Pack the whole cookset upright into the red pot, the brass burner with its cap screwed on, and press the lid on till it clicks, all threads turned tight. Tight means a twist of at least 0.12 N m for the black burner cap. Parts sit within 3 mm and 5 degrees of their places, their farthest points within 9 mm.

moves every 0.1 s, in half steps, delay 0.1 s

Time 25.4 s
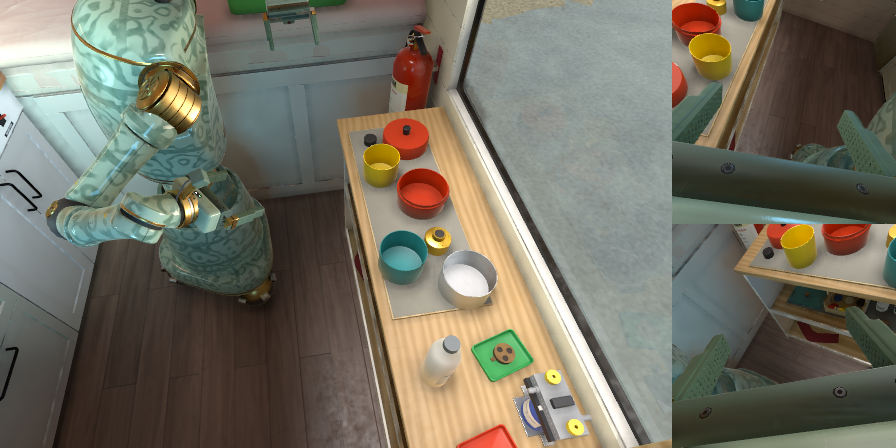C555 R449658382557550565570512429110e359665372 L468650501517552416402497479110e418604604

hold
B501497499
B504490495
L501500498 B507480489
B511469484
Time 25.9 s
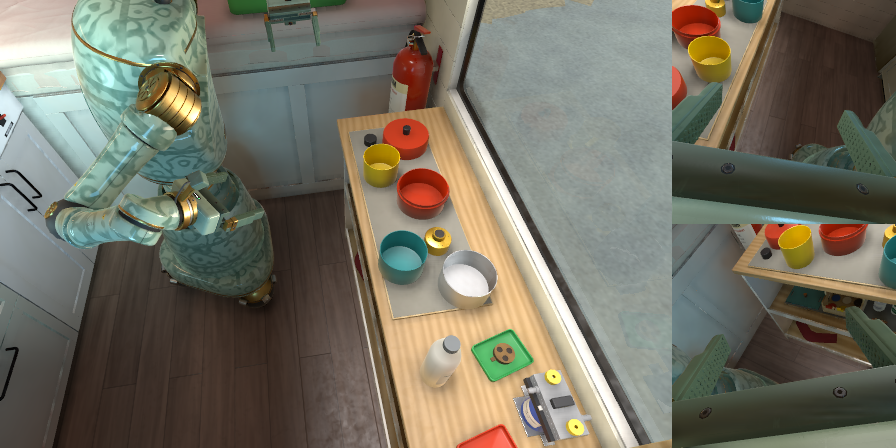C555 R449658379558550564569512429110e359665370 L469650498516552416402497479110e420604602

B514460480
B516452476
B518446473
B519441470
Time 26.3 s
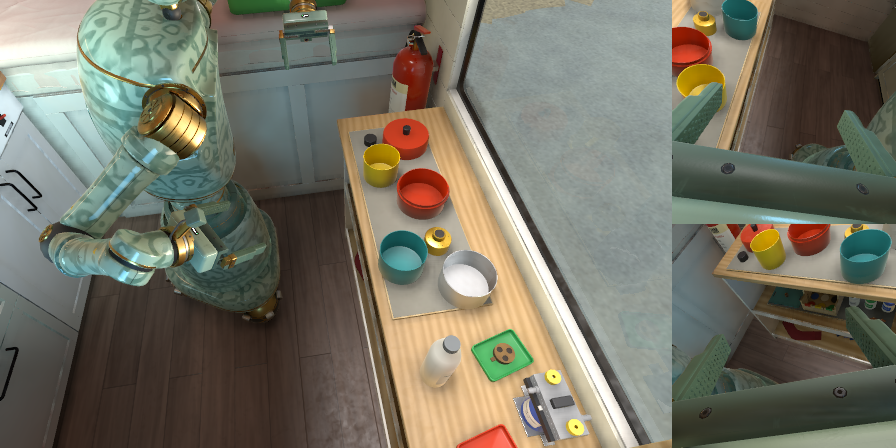C555 R453658357562550560564512424110e362665356 L481650474510552415401497486110e436605584

B520438468
B521437468
B521437469
B520440470
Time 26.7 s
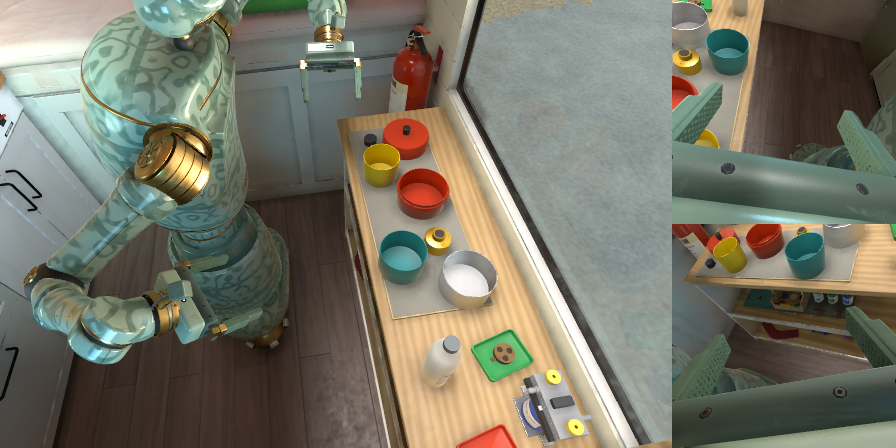C555 R456658325567550554557512419110e365665333 L495650439502552415400497495110e460605553

R498498501 B519443471
B517449474
B515457478
B512465482
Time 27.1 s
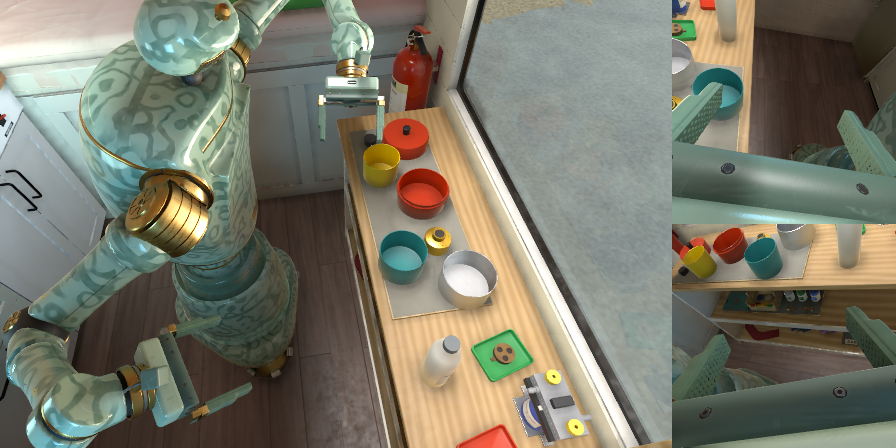C555 R456658296571550549550513414110e366665312 L504650406495552415400497504110e480605522

B509475487
B505485493
hold
hold
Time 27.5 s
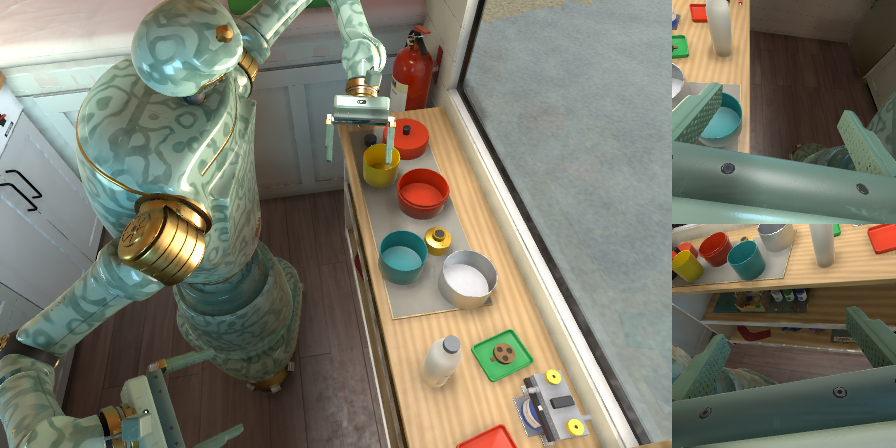C555 R455658285573550546547513413110e366665301 L507650393492552415400497507110e488604507

R509500505 L508504500500498500460 B500500500
R522508505498498499500 L521514492500496500460
R540516506 L541526483500494500460
R557520511497496497500 L558534480501490498460
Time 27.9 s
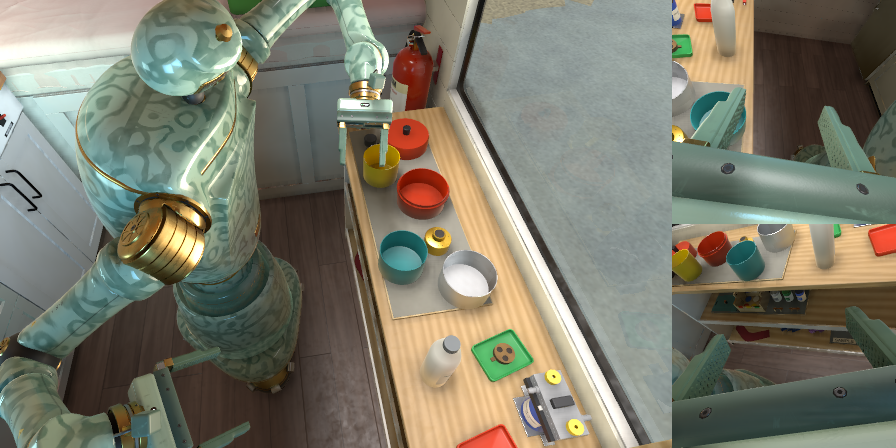C555 R458659286573550547548512413110e367665300 L510652392494552415400497505067e489605506

R574524516495494496500 L574544477502486499500
R583530517494494498500 L583550473502484501500
R587532516494496498500 L586552472500484500500
R588532519495496496500 L588552472501484498500
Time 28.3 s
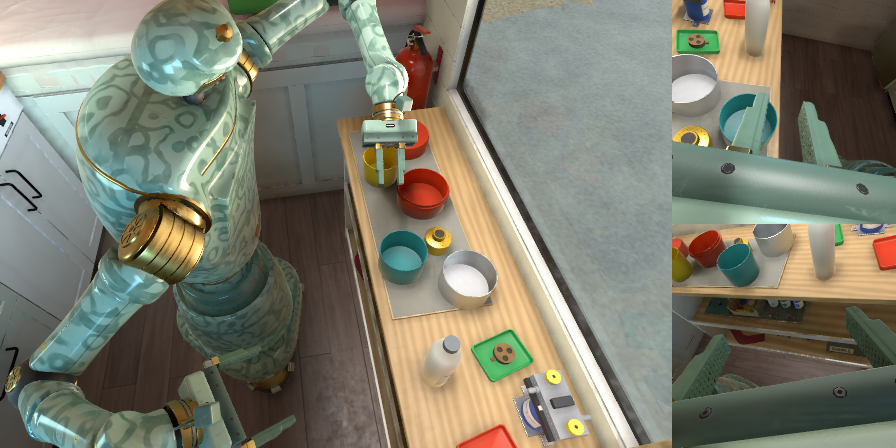C555 R475665289571551548551508415110e375669291 L526662387502553415400497495030e498609498

R588530519495494496500 L590554473502484499500
R589530517495494496500 L588554471502484499500
R589532517494496498500 L588552471501482498500
R586532518494496498500 L588552472501482498500
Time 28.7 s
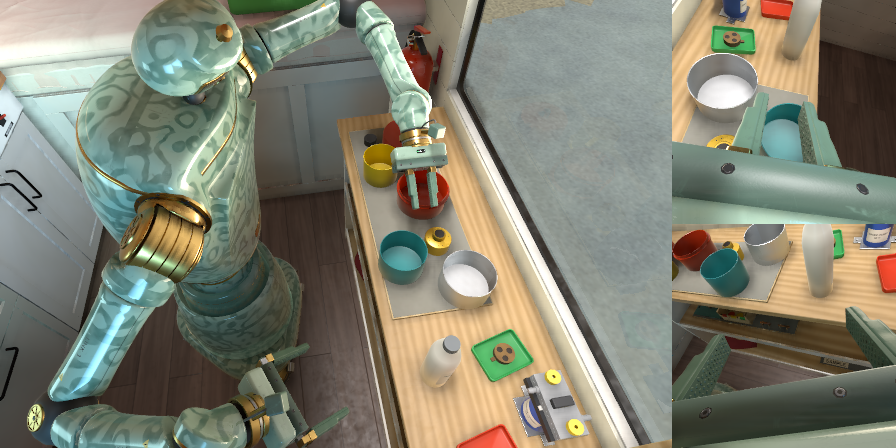C555 R495672293570551549555504417110e388670280 L545674380512554417401498485030e506617487

R577528515495496496500 L587552474501484498500
R565522512495496496500 L588552472501484498500
R546516508 L588552472501482498500
R528510504 L585550474502482499500
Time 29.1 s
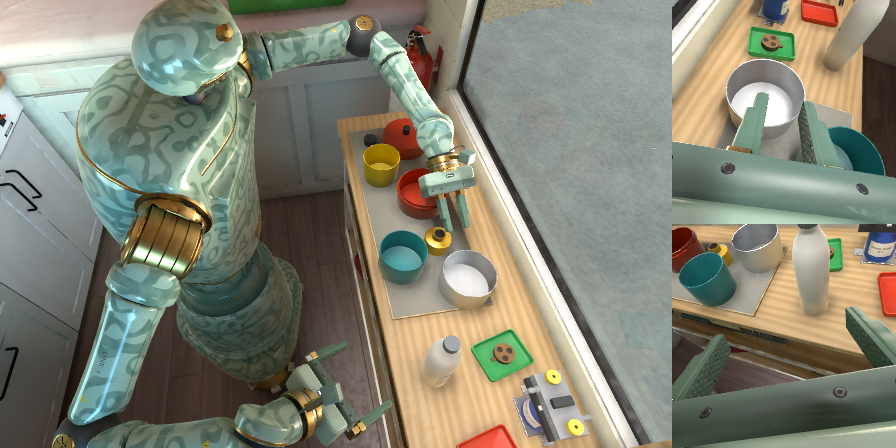C555 R511678296569552550559500419110e402669271 L564686374521555419404498473030e512628474

R512504502 L578546476502484499500
L567538479501486498500
L548528487501490498500
L531516493501494498500
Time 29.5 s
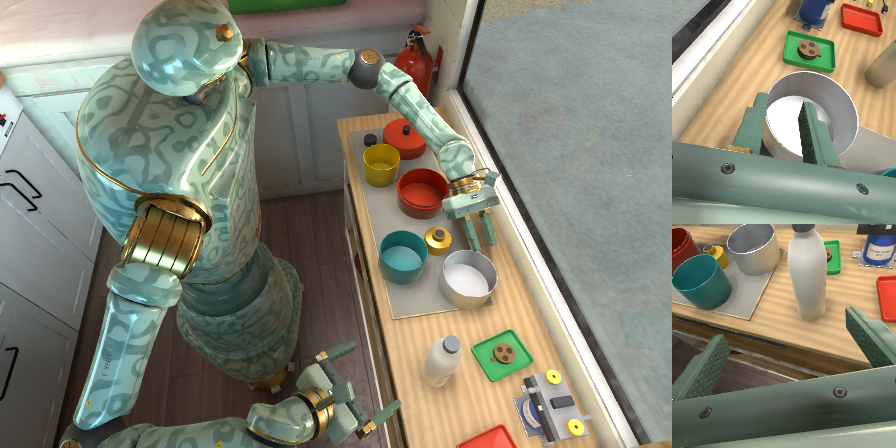C555 R514679296569552550558500419110e405669269 L580696368530556422407499464030e514640459

L516506496
L504502499500498500500
hold
hold
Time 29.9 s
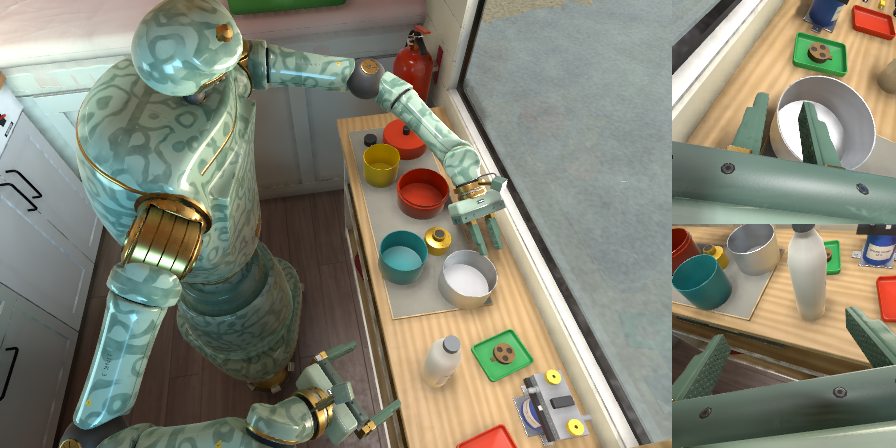C555 R513679296569552550558500419110e405669269 L583697368531556423407499462030e514643455

hold
hold
L498498501
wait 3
L501502498
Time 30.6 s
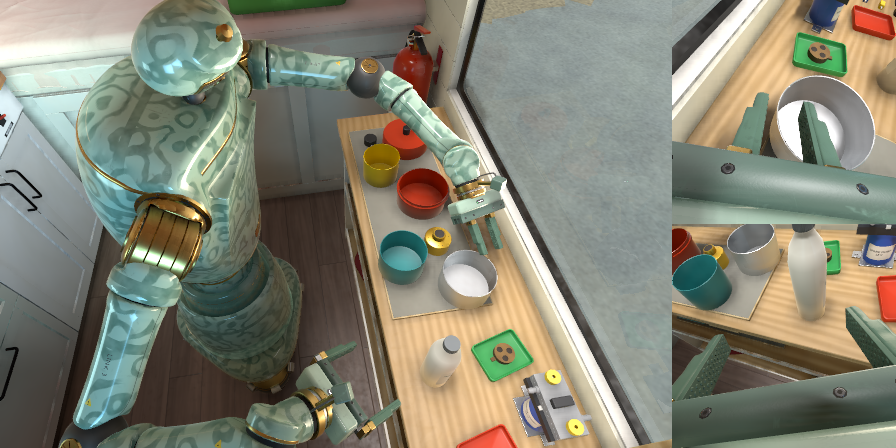C555 R513679296569552550558500419110e405669269 L583697368531556423408500462030e514643455

L502508494
L505516489
L509524486
L509528486
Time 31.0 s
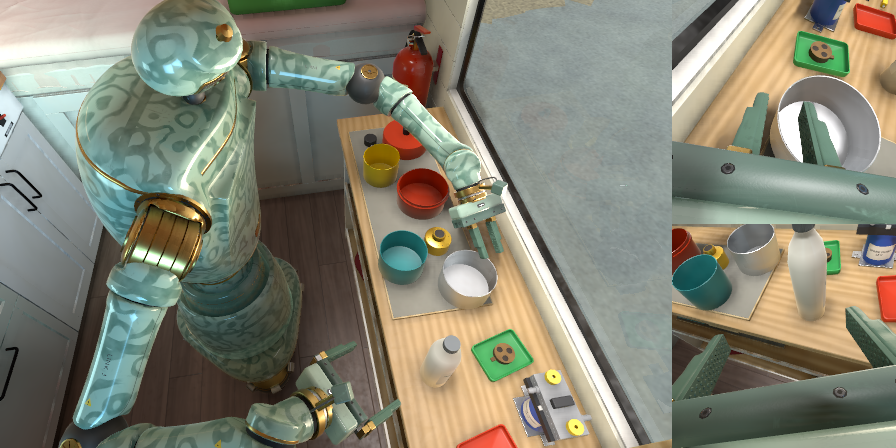C555 R513679296570552550558500419110e405669269 L584700366531556423407499462030e514645452

L509526486
L505518489
L502514492
hold
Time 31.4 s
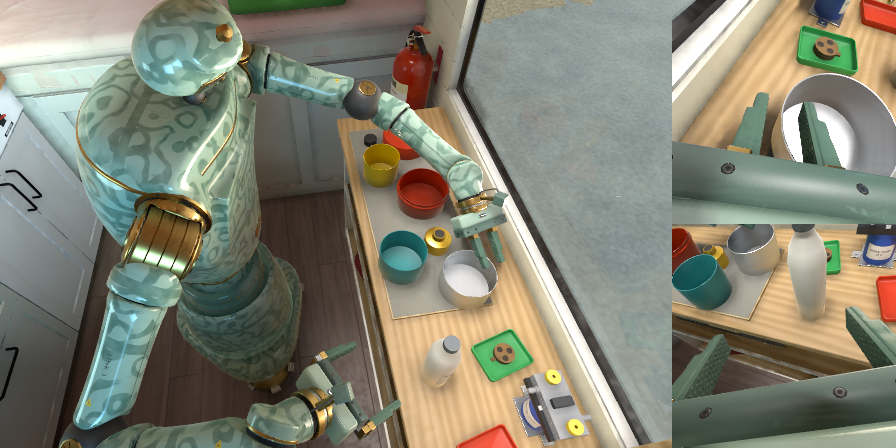C555 R513679296569552550558500419110e405669269 L586705363531556423407500462030e512651445

hold
hold
L500498500500500500470
hold
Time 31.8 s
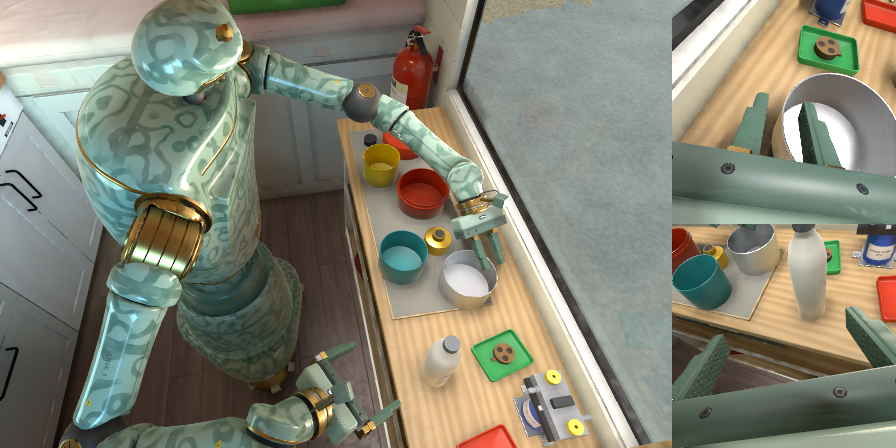C555 R513679296569552550558500419110e405669269 L586705363531556423407500462029e512651444

hold
hold
L499496502
L499488502
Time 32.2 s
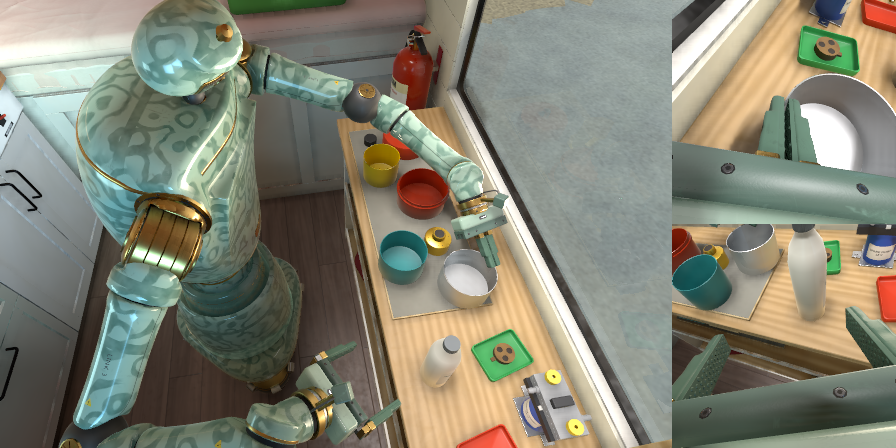C555 R513679296569552550558500419110e405669269 L586705363531555423407500462003e512651443

L498472506
L494452513
L490436526500500500500e514438557
L485424541e512426569
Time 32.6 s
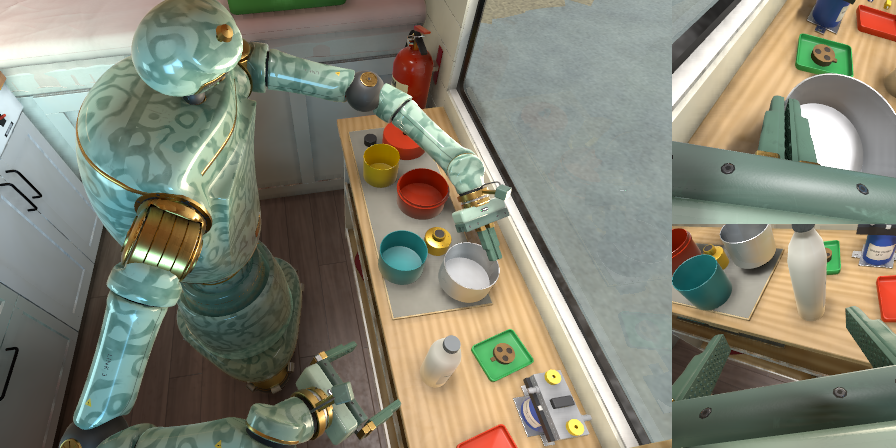C555 R514679296569552550558500419110e405669269 L585698365532556423408500462003e513647448

L481426555e504428576
L480436567
L477452577
L474470584
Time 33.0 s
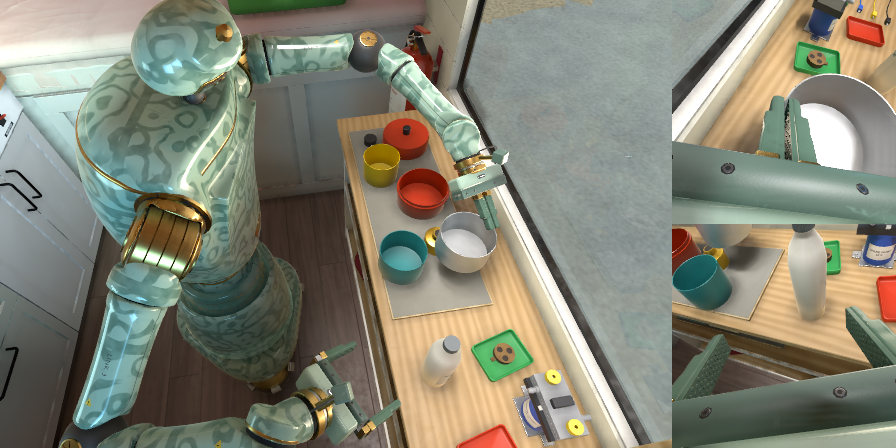C555 R513679296569552550558500419110e405669269 L582684378532556423408500461003e514632464

L473486590
L472496592
L472500592
L472504592
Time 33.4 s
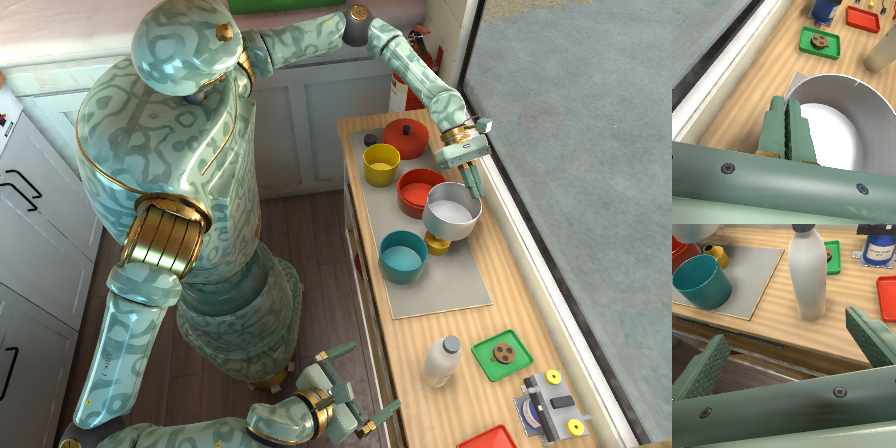C555 R513679296569552550558500419110e405669269 L576682397532556423408500461003e509627483

L472506592
L473508594
L475508589
L476508578e460506550
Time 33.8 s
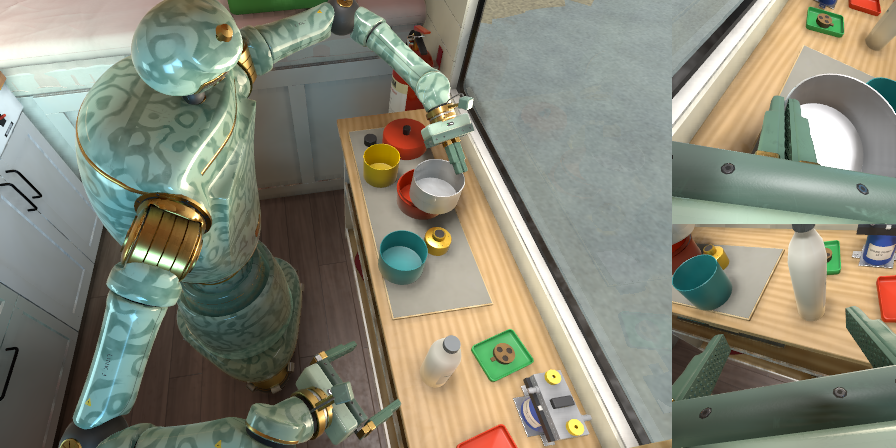C555 R513679296569552550558500419110e405669269 L570683417532556423408499461003e500629500

L481508561
L488506540
L494504521
L498502508
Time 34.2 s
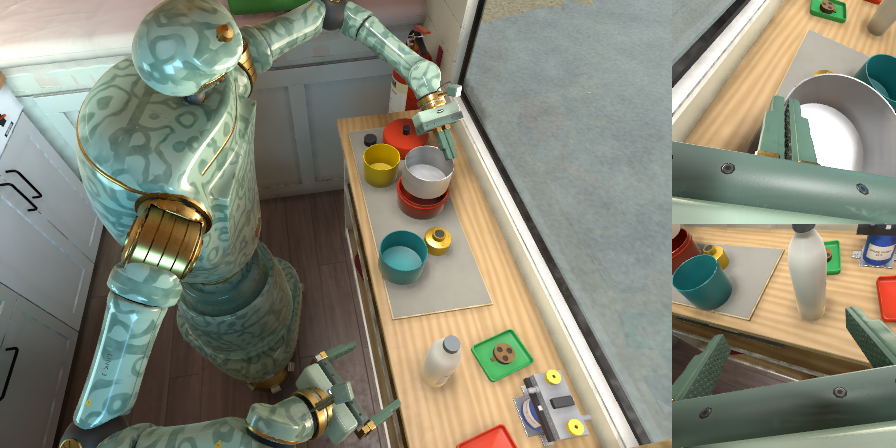C555 R513679296570552550558500419110e405669269 L567685428531555423408499462003e493630508

hold
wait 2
L498502499501500498500
L499506498
L499514498501500496500
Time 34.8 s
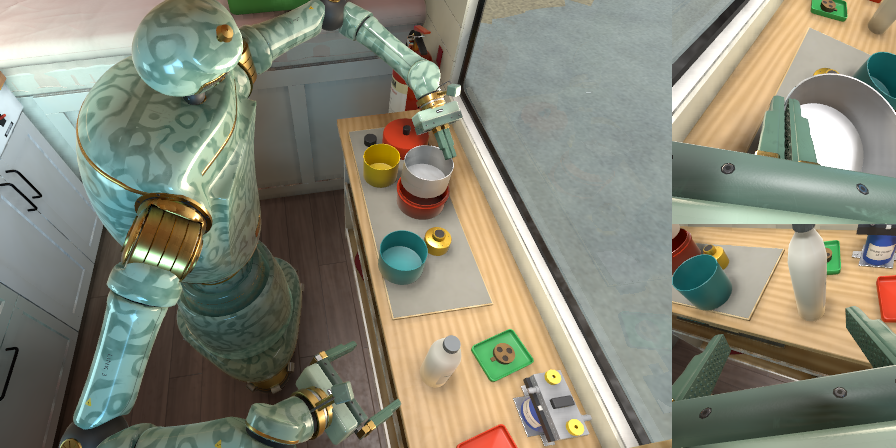C555 R513679296569552550558500419110e405669269 L567685429532555423408500462003e493631509

L499520498501500496500
L498528499
L500536500
L500546500
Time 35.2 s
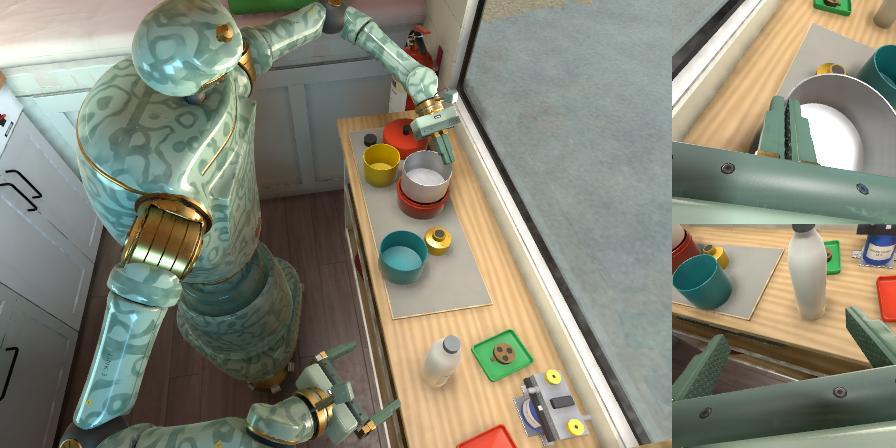C555 R513679296569552550558500419110e405669269 L567690428533555423408502462003e493633508

L498550499501500498500
L500548500
L500540500
L498528501
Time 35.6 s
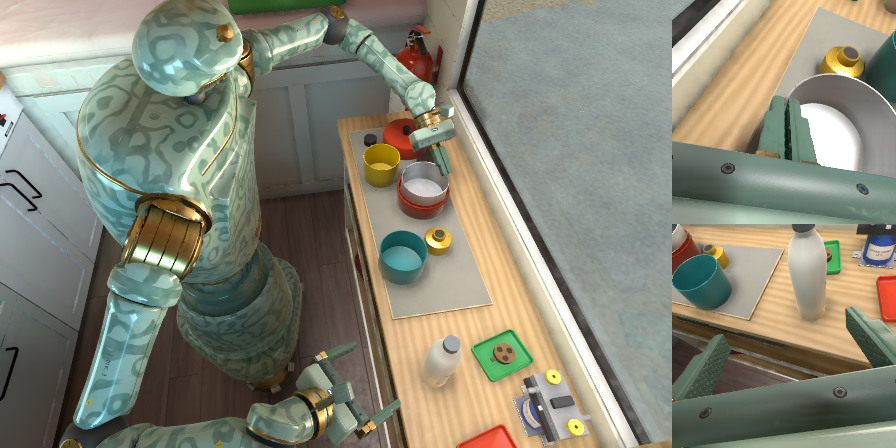C555 R513679296569552550558500419110e405669269 L567700428533555424408503462003e494640507

L498514499
hold
hold
hold
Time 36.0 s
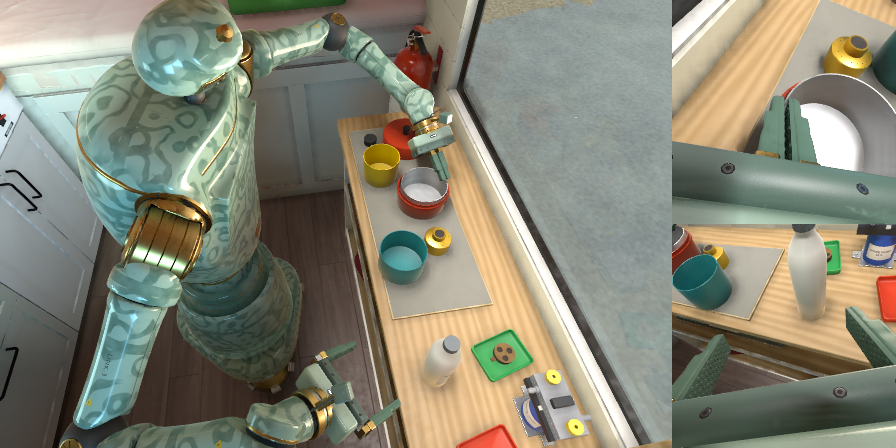C555 R513679296569552550558500419110e405669269 L567704428533555424408503462003e494643506

R499498502500500500460 L498500501500500500528
R500498500500500500460
R498500499498500499460
R498500499
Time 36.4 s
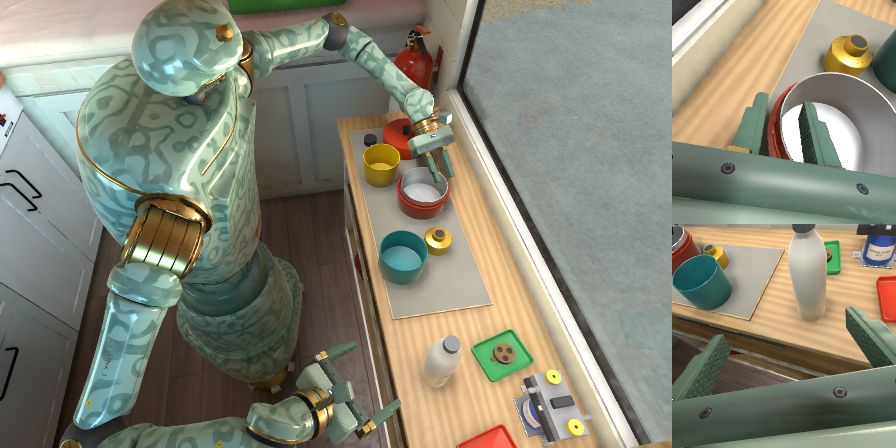C555 R514679296569552549558500419110e405669269 L567704428533555424408503462031e494643506

L500498500
hold
R500498500500500500460
R499498502500500500460
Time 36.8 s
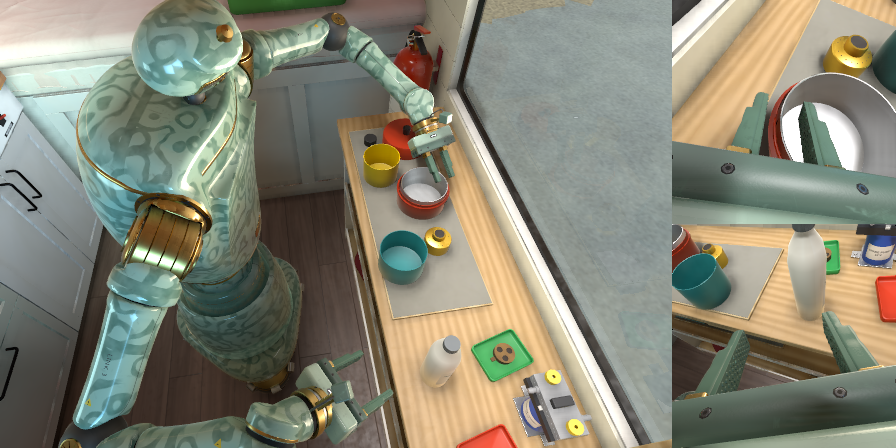C555 R513679296570552549558499419055e405669269 L567704428533555424408503462031e494643506

hold
hold
R501500504 L500496500
R505502512502498501500 L500490500
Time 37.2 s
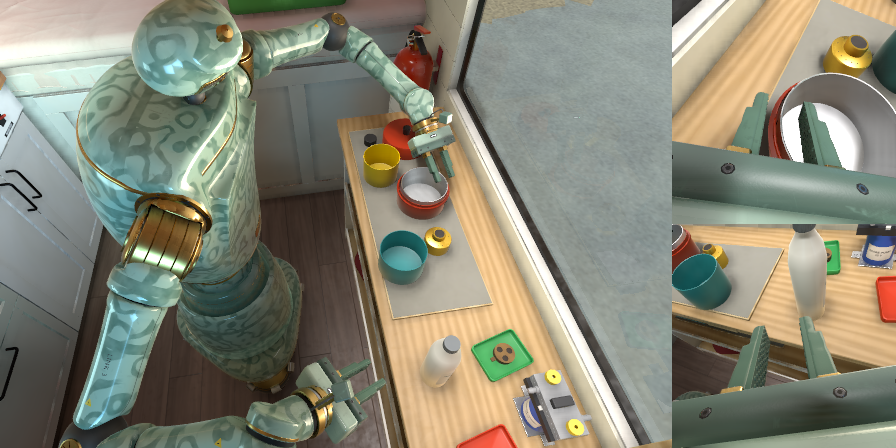C555 R514679296570552549558499419030e405669269 L567704428533555424408503462031e494643506

R512506529 L494482505500498500500
R519510546500498500500 L488472513500496500500
R526514565498496499500 L478464523499494502500
R531516576498496501500 L466464536499492502500
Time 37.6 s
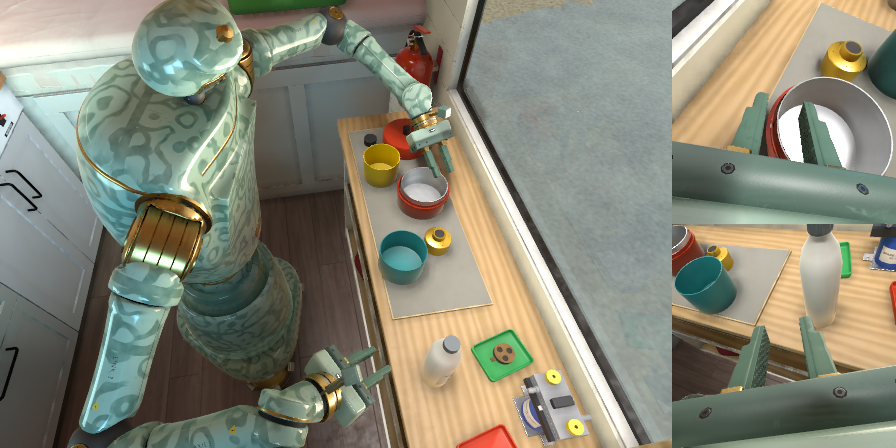C555 R517681304569553550559500420030e408668268 L565700430535555424408503460031e493640508

R535518584499496502500e565496486 L454468547498490499500
R536518588500494500500e573506495 L447470557498486499500
R535518590498494499500e578520505 L444474560498486501500
R536520588498496501500e580538520 L441476562498486501500
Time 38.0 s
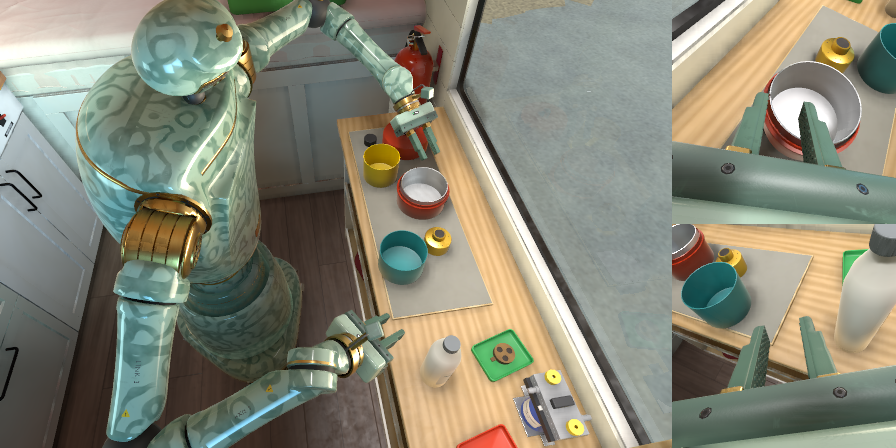C555 R525685322566554553563499422030e421668265 L556693441542555427413502451031e482634518

R538520589499496502500 L441478562498486501500
R538518589499494502500 L440474561498486499500
R535518590 L440476561498486499500
R536518588500496500500 L441476562499484502500
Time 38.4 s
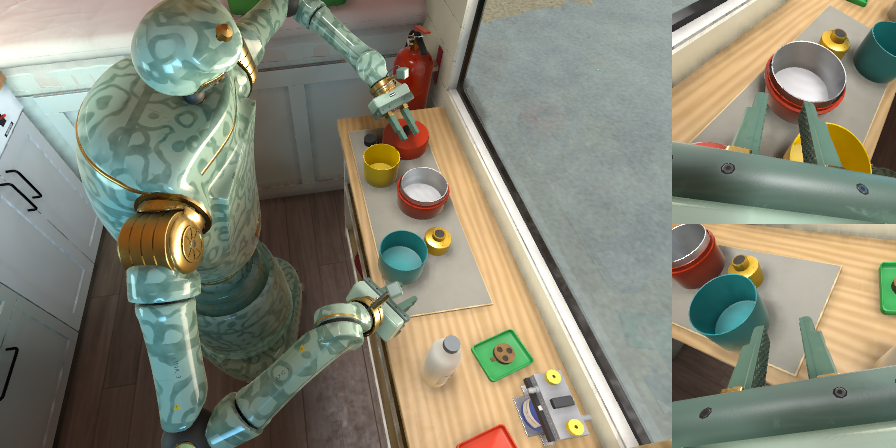C555 R534690341563555554565500424030e439677271 L543688454550553431418501442031e463631528

R533516583500494500500 L441476562499484502500
R528514571498496501500 L443476562498486501500
R523512555498498501500 L446478559498488499500e399520503
R514508536500498500500 L453482551500488500500e416512495
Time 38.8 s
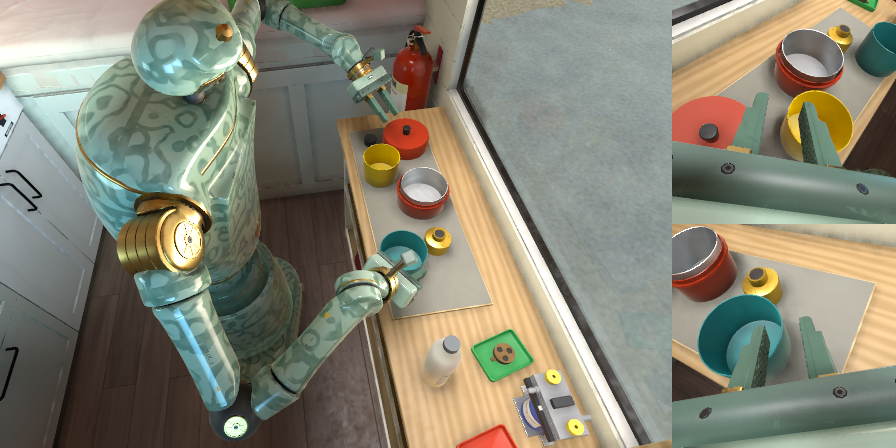C555 R541693357561556555567499426030e453686283 L531682467557552437426500433031e439637532

R507504519 L463486539499490502500
R502500507 L475490526499494502500
L487496515
hold
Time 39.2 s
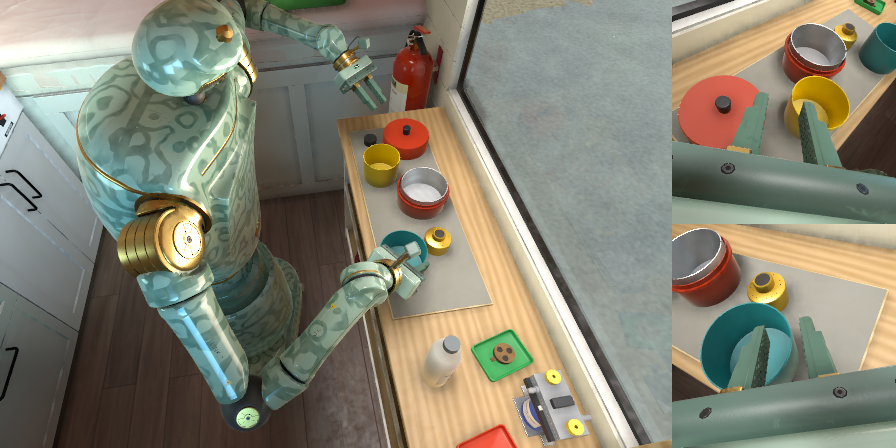C555 R543694361561556556568500427030e457688287 L524680475561553440430499428031e424639531

L499498502
hold
hold
R501504502
R503510503
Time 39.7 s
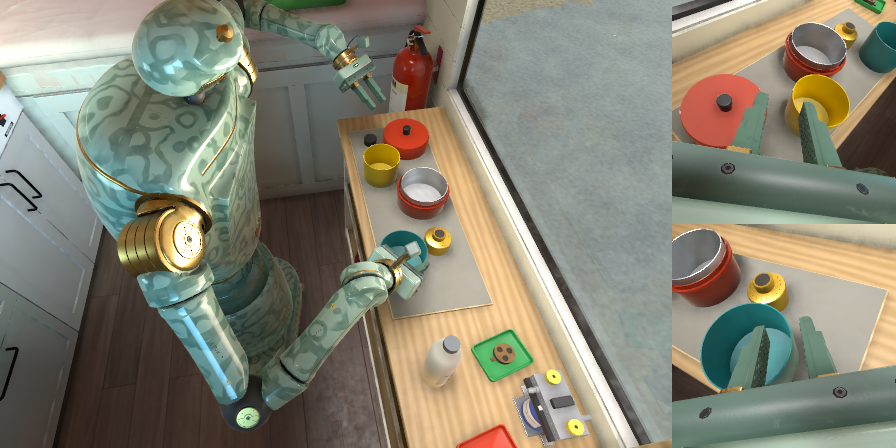C555 R543694361561556556568500427030e457688287 L524680475560553440430499429031e424639531

R508518507
R512522508
R512526508
R510526509500502500500
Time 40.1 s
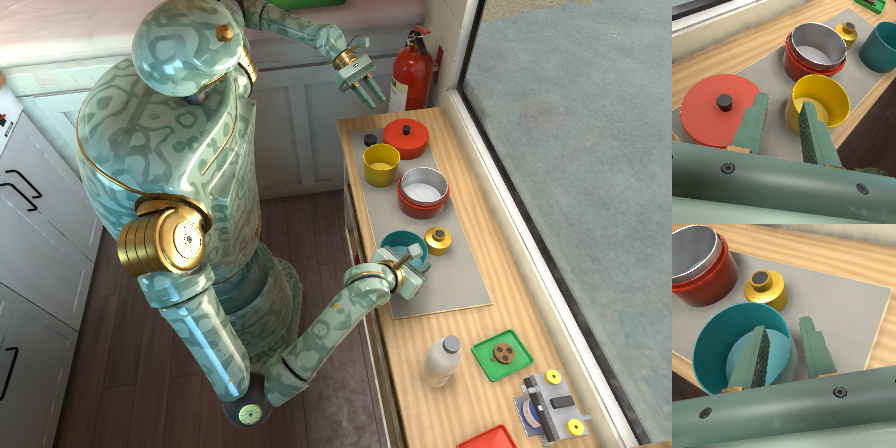C555 R545698362561556556568500427030e457689289 L524680475560553440430499429031e424639531

R508520507
R505514504
hold
hold
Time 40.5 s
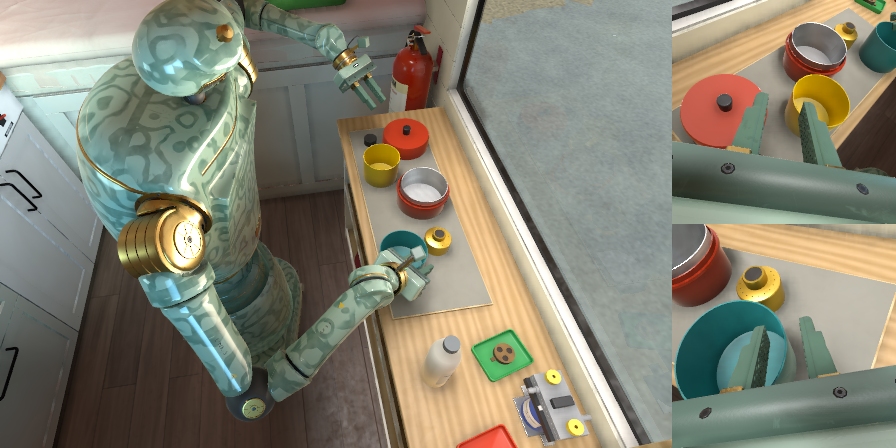C555 R547703364561556556567500426030e457691291 L524680475560553440430499429031e424639531

hold
hold
R500500500500500500470
hold
hold
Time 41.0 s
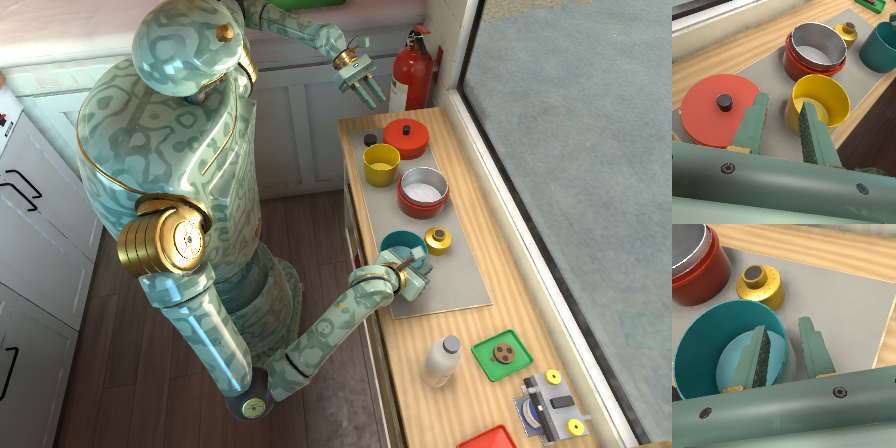C555 R547703364561556555567500426015e457691291 L524680475560553440430499429031e424639531

hold
R498496499
R500490500
R501482502
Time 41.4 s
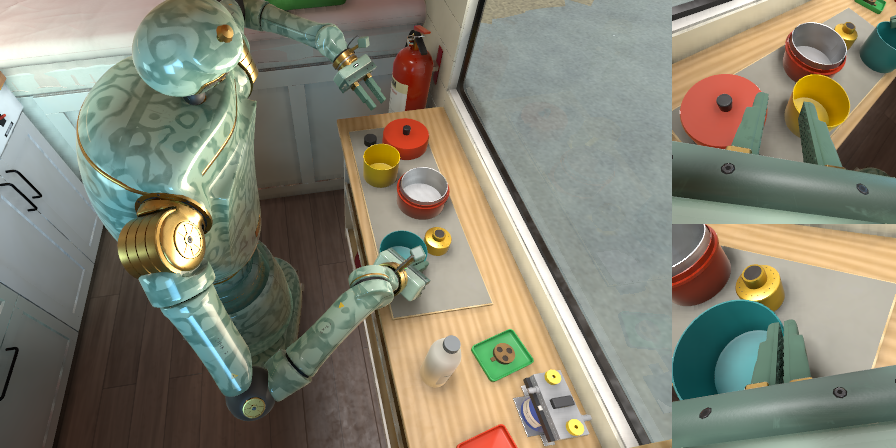C555 R547703364561556555567499426003e457691291 L524680475560553440430499429031e424639531

R501464509500498500500
R503448518500496500500
R510436530500494500500
R515432546500492500500
